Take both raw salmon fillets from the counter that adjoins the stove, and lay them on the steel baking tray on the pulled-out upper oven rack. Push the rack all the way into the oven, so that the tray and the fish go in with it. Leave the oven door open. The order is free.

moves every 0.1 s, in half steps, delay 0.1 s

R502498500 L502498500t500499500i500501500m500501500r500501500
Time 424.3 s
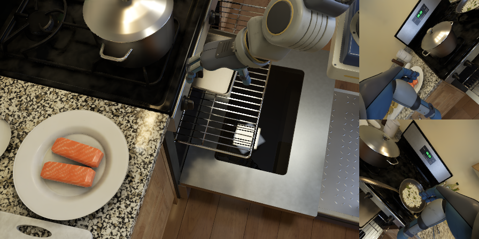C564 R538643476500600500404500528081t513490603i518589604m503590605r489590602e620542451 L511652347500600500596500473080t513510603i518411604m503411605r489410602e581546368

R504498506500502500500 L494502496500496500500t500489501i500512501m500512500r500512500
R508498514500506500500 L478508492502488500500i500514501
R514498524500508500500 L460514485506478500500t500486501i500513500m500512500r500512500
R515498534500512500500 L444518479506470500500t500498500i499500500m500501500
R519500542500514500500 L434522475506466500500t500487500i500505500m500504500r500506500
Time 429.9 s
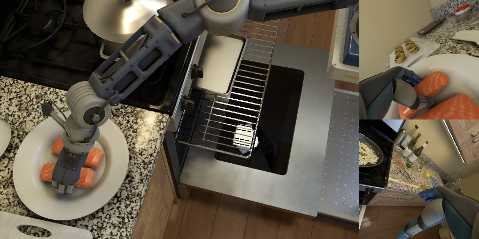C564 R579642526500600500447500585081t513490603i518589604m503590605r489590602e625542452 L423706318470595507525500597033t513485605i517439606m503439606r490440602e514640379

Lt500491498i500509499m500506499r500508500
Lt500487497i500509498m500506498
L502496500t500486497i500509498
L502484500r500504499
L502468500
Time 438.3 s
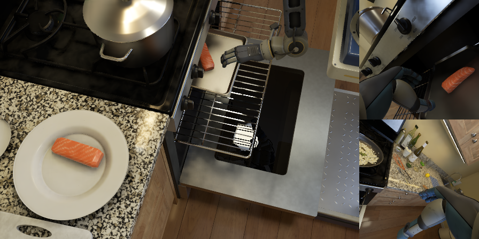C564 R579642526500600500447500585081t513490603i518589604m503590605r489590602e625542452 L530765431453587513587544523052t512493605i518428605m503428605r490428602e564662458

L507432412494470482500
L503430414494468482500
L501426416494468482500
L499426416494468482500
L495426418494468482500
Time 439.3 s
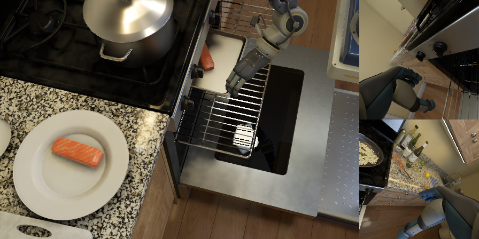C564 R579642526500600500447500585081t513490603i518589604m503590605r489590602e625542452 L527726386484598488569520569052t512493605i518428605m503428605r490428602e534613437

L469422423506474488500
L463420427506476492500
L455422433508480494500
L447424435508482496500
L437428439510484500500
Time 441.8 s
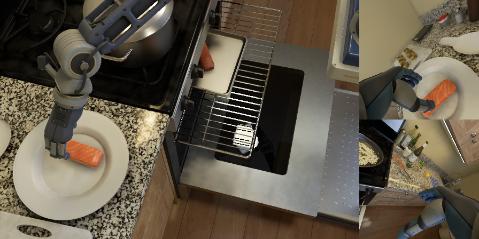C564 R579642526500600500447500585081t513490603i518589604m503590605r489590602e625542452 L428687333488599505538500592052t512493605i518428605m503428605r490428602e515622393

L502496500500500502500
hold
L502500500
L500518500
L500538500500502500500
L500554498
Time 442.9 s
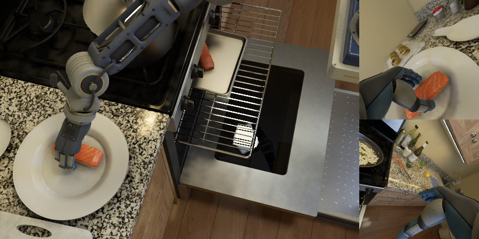C564 R579642526500600500447500585081t513490603i518589604m503590605r489590602e625542452 L427705333487599506540500592052t512493605i518428605m503428605r490428602e514634390

hold
hold
L502498500
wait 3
L504498500
L504496500
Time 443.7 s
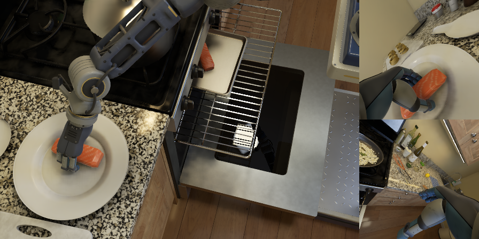C564 R579642526500600500447500585081t513490603i518589604m503590605r489590602e625542452 L427707333487599506540500592052t512493605i518428605m503428605r490428602e514635390

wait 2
L502498500
hold
Lt500488500i500512500m500512500r500512500
hold
Lt500489500i500512500m500512500r500512500
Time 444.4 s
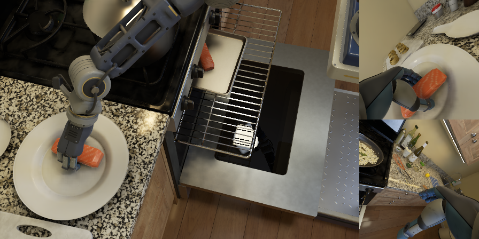C564 R579642526500600500447500585081t513490603i518589604m503590605r489590602e625542452 L427706333487599506540500592037t512486605i518436606m503436605r489436602e514634390

Lt500498500i500502500m500501500r500505500
Lt501493498i500504499m500501499r500505500
Lt501487497i500507498m500503499r500505500
L502490500t501486497
L502474500
L502458500i500506499
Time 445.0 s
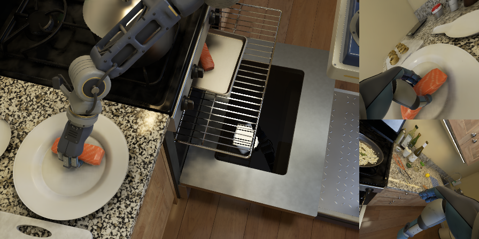C564 R579642526500600500447500585081t513490603i518589604m503590605r489590602e625542452 L427706333487599506540500592028t513481604i518441605m503440605r489442603e514634390

L502446500m500503499
L502444500r500503499e502472510
L502452498t500491498
L502468498m500503500
L502482498i499505499
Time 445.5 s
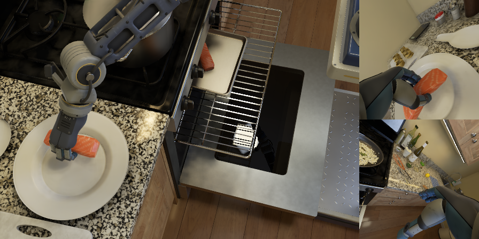C564 R579642526500600500447500585081t513490603i518589604m503590605r489590602e625542452 L427693333487599506540500592025t514480604i518442605m503441604r489443602e514626392

Lt500491498
Lt500490498i500506499r501503500
Li500506499
L516500506
L538502519m500503499r500503499
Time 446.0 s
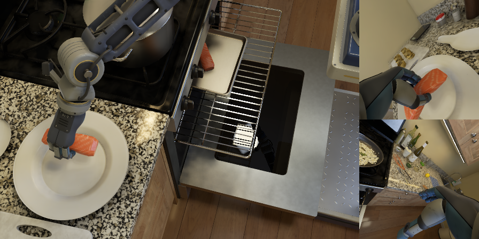C564 R579642526500600500447500585081t513490603i518589604m503590605r489590602e625542452 L427692333487599506540500592023t514479604i518443605m503442605r490444603e514625392

L564502529
L587500535500502500500
L601498538502504500500
L605496538502506498500t500490498
L607494534502506496500
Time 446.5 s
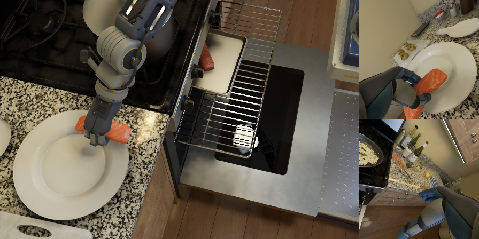C564 R579642526500600500447500585081t513490603i518589604m503590605r489590602e625542452 L448693341487599507542499591023t514479604i518443605m503443605r489445603e520609406

L607492534502508494500i500506499r500503500
L608490532502510494500
L608492532502510494500
L605494534502512492500m500503500
L603498538502514490500t500490498
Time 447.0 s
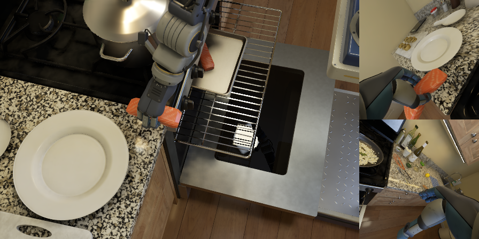C564 R579642526500600500447500585081t513490603i518589604m503590605r489590602e625542452 L480691351493599509551496586022t514478604i518443605m503443605r489445603e534578399

L601504542500516488500r501503499
L599512546498516488500i500507499m501503499
L593520552496516488500r500504499
L585530559494516488500i500506499r500504499
L577542565494518488500t499492499i499505499e490516524
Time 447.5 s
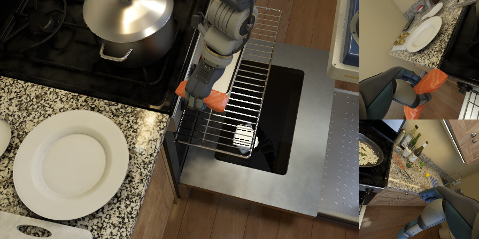C564 R579642526500600500447500585081t513490603i518589604m503590605r489590602e625542452 L503695362503600507561493579021t514478604i518444606m504444605r489446603e540570396

L569550567494520490500t499494499i499504499e480532530
L563556569494520492500t499495499i500503499m500502500
L555562575494520494500t499495499
L549564575494520498500t499495499i500503499
L543568575494520502500t499495500i500502500m500501500
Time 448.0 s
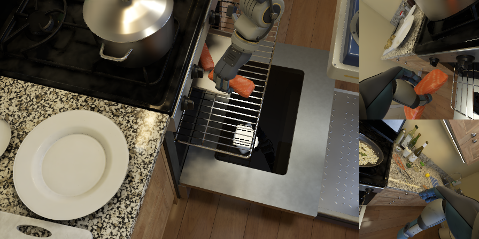C564 R579642526500600500447500585081t513490603i518589604m503590605r489590602e625542452 L521710381511599499574492567024t514481605i518444605m504444605r489447603e534580407

L539570577496520506500
L533570577498522508500t499495499
L529572576498522510500r500504499
L527572576498522512500i500504499m500502499
L523572578500522512500
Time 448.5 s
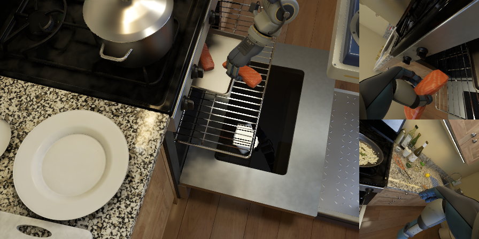C564 R579642526500600500447500585081t513490603i518589604m503590605r489590602e625542452 L530730401504600493586500550026t513483605i518443606m504444606r489447603e531604428

L519572578504522514500
L515572580506522516500t499493499
L509572580506522516500t500491499m500502500
L505570580506520516500i500504499
L501568582508520516500
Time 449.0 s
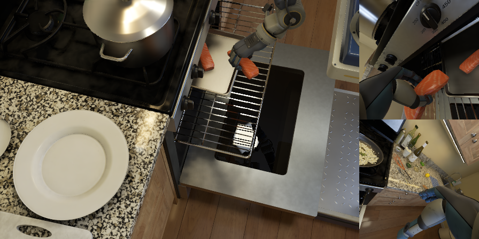C564 R579642526500600500447500585081t513490603i518589604m503590605r489590602e625542452 L533750423489599497594511532026t513482605i518444606m504444605r489448603e540629446

L497566584508520516500
L491564584508518514500t499493499i499503500
L485564582508514512500
L479562582508512510500t499494499
L475562580506510508500i500503499
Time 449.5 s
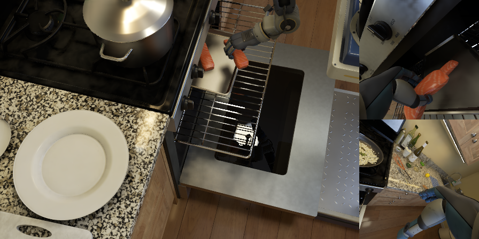C564 R579642526500600500447500585081t513490603i518589604m503590605r489590602e625542452 L530769446477597507596522518025t514482605i517443606m504444606r489448603e551649454

L471560574504506504500
L471558560502504502500
L475554540
L484546520
L492534508
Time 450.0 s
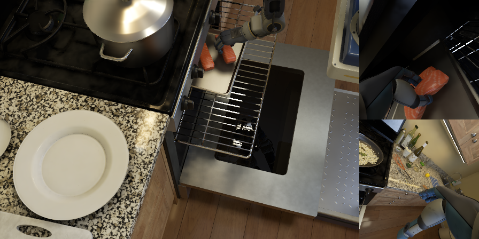C564 R579642526500600500447500585081t513490603i518589604m503590605r489590602e625542452 L523786463474596510596524514026t514483605i518444606m504445606r489448603e558668452

L498520502
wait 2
Lt499494499
hold
Lt499495499i500501500m500499500r501501500
Lt499500499i500495500m500494500r501493500
L500496498t499506500i500489500m500488500r501488500
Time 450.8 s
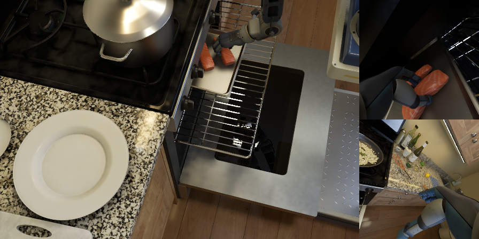C564 R579642526500600500447500585081t513490603i518589604m503590605r489590602e625542452 L523789463474596510596524514027t513483605i518443606m504444606r489448603e558670451

L500494498t499507499i500489499m500488499r500484499
L502484498t499507499i500491499r500486499
L504470500i500496500m500496500r500493499
L514454498500498500500t500501500i500499500
L536442491500496498500
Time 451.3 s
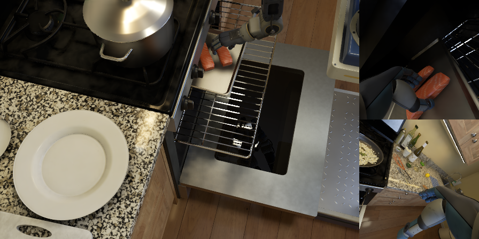C564 R579642526500600500447500585081t513490603i518589604m503590605r489590602e625542452 L523784463474596510596524514049t512492604i518430605m503430605r489429602e557664453

L562444481502492496500
L586460475502488492500e504462516
L600478472502484490500
L605490470504482488500
L604496472504482488500
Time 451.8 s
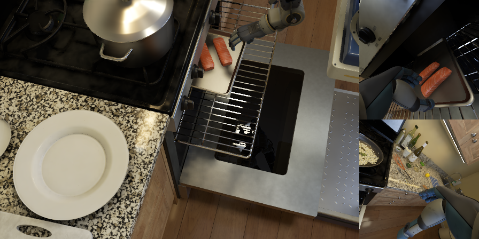C564 R579642526500600500447500585081t513490603i518589604m503590605r489590602e625542452 L541774458478597509595519523048t512491604i518431605m503430605r489430602e558656457

L603502470504482488500
L603510470504480488500
L603516470504480488500
L596530472506482490500
L584550475506484492500
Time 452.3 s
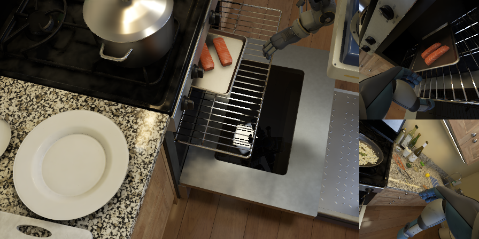C564 R579642526500600500447500585081t513490603i518589604m503590605r489590602e625542452 L568776449488599510591507540048t512491604i518431605m503430605r489430602e564660459

L560566483504490494500
L530574490502496496500
L506568496500498498500e532550487
L494554500e530534492
L494534502e518520494
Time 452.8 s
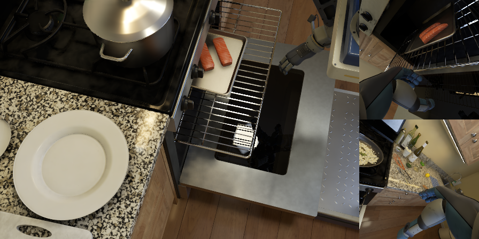C564 R579642526500600500447500585081t513490603i518589604m503590605r489590602e625542452 L581793445491599512588502548048t512491604i518431605m503430605r489430602e573676456

L496514500e506510496
hold
hold
hold
L490498504
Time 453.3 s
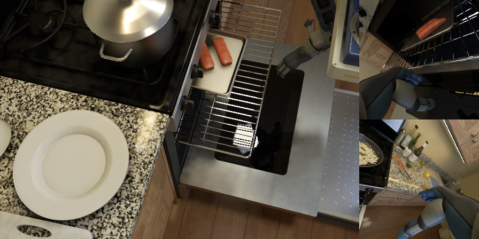C564 R579642526500600500447500585081t513490603i518589604m503590605r489590602e625542452 L580798446491599512588502548048t512491604i518431605m503430605r489430602e576679455

L474498510
L458500511500504502500
L446500513500508502500
L432500515500512504500
L418500519500516506500i501496500
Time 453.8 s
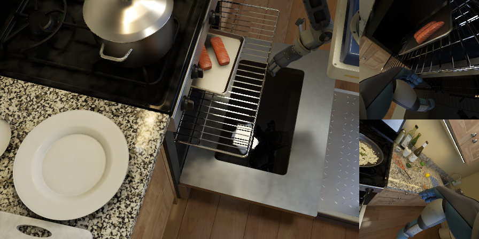C564 R579642526500600500447500585081t513490603i518589604m503590605r489590602e625542452 L570798448491599512589503545046t512491604i517434605m503430605r490430602e573677454

L416500519500516506500
L414500519500516506500i502495500
L414498519500516506500
L414498519500516506500i502494500
L416498521500516508500
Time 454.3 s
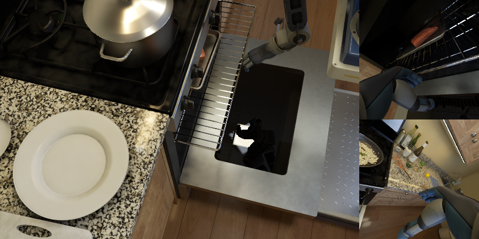C564 R579642526500600500447500585081t513490603i518589604m503590605r489590602e625542452 L548798454488598513595507532047t512491604i517433605m503430605r490430602e566676453

L416498521502518508500i502494500
L416500519502516506500
L420500519500516506500
L426498517500514506500
L434498515502512506500i501496500
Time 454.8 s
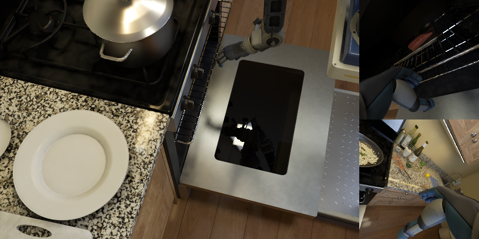C564 R579642526500600500447500585081t513490603i518589604m503590605r489590602e625542452 L527799459485598516598513517048t512491604i518430605m503430605r490430602e561676449

L444498513502510504500
L454496511500510504500
L462496509500508504500
L472498506502506502500
L484498504
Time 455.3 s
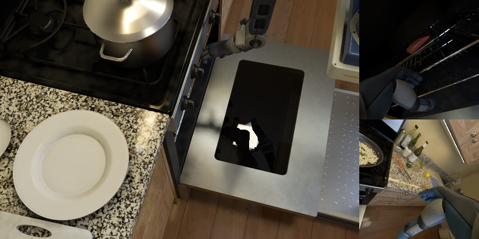C564 R579642526500600500447500585081t513490603i518589604m503590605r489590602e625542452 L514799462483597518598516510048t512491604i518429606m503431606r490430602e558678445

Li500497500
Li500498500
hold
Lm500499499
L496498502
L490498502i500499499
L488498502
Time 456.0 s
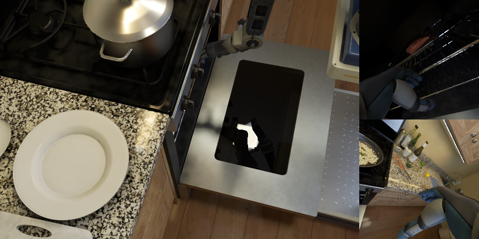C564 R579642526500600500447500585081t513490603i518589604m503590605r489590602e625542452 L512799463483597518598516509047t512491604i518430605m503432604r490430602e557679444

L488498502
L488498504m500498501
L488498504m500497501
L490498502
L490498502
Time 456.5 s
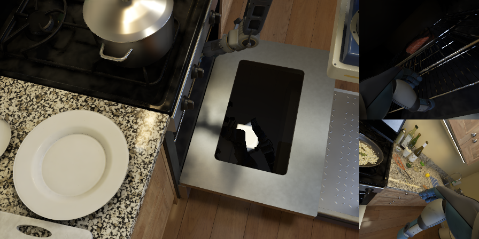C564 R579642526500600500447500585081t513490603i518589604m503590605r489590602e625542452 L509799464483597518598516509048t512491604i518430605m503431605r490430602e556680443

L488498502
L486498504
L504498500i500496501
Lm501493501
Li500495500m501494500
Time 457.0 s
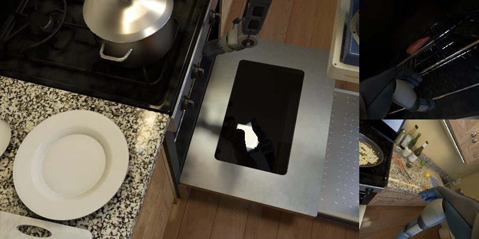C564 R579642526500600500447500585081t513490603i518589604m503590605r489590602e625542452 L508799464482597518598516509048t512491604i517429606m503431605r490430602e556680443

Li500499500m501496500
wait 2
L520496494
L544492489500498498500i501500500
L568484481498492496500i500501500m500501500
L582476477498486496500i500502500m499503500
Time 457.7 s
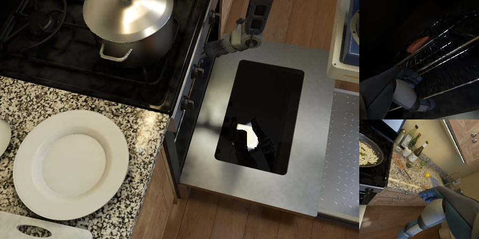C564 R579642526500600500447500585081t513490603i518589604m503590605r489590602e625542452 L514798462483597518598515510050t512491604i518429606m504427605r490430602e557676446

L590466475500484494500
L588458475500484494500
L584452477498484494500
L578450477498486494500
L566454481500488496500
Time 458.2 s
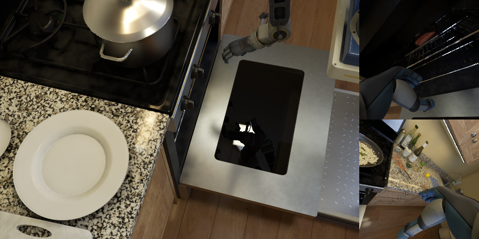C564 R579642526500600500447500585081t513490603i518589604m503590605r489590602e625542452 L537788455486598515596510524048t512491604i518430606m503430605r490430602e560664455

L554460485500488496500
L540468489500492496500
L528476492500494498500
L516488494
hold
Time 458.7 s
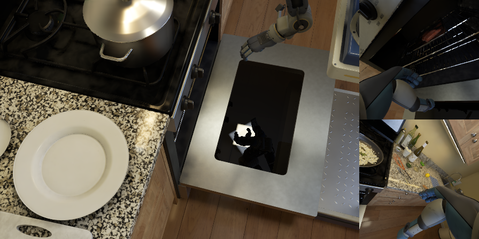C564 R579642526500600500447500585081t513490603i518589604m503590605r489590602e625542452 L549779452488598514594507532048t512491604i518430606m503430605r490430602e560658458

L502498500
hold
hold
hold
hold
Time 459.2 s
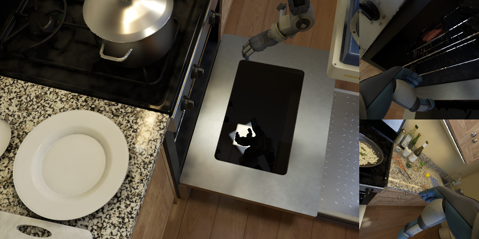C564 R579642526500600500447500585081t513490603i518589604m503590605r489590602e625542452 L549779452488598514594508532048t512491604i518430606m503430605r490430602e560658458

hold
hold
hold
hold
hold
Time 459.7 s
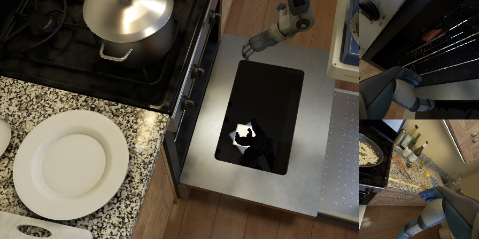C564 R579642526500600500447500585081t513490603i518589604m503590605r489590602e625542452 L549779452488598514594508532048t512491604i518430606m503430605r490430602e560658458

done
